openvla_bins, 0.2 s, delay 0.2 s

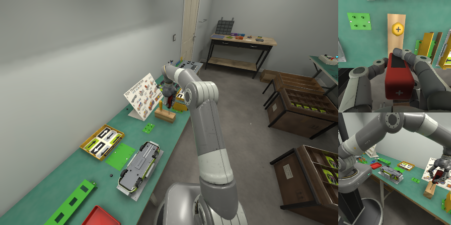R -3 -76 929, 0 69 73, 47 -64 61, 35, tips 0 -25 174, 30 4 176, 0 33 177, -30 3 177. Base. Camera 812, 0 -70 -71

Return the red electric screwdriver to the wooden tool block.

128 140 140 128 128 128 35 128 128 128 128 128 128 128 128 128 128 128 128 128 128 128
